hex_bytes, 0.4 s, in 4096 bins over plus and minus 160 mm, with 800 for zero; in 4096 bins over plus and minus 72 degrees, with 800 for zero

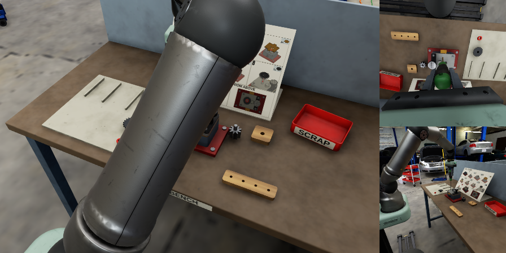R -5 477 676, 0 100 0, -96 0 28, 33. Camera 741, -1 70 71, 100 1 0

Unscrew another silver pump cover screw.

7DA9848307FE802D5CFFF
